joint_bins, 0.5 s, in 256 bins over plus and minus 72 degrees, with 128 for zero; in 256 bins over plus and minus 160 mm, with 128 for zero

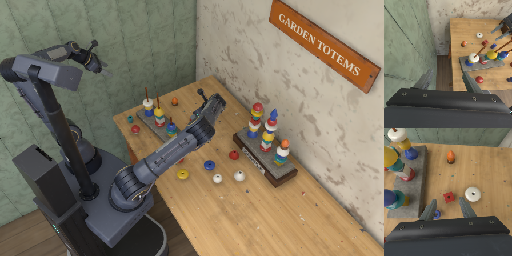R joints 13 56 23 68 -5 53 -81, 618 -91 93, 8 58 -81, 99 -14 0, 56. L joints -13 -5 -36 109 16 43 -64, 443 344 276, 59 -27 -76, -42 -91 0, 74. Torso joints 476. Base. Camera -353 -837 1428, 50 40 -76, 62 -78 0

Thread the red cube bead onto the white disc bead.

128 146 133 104 125 149 106 129 128 128 128 128 128 128 128 171 128 128 128 128
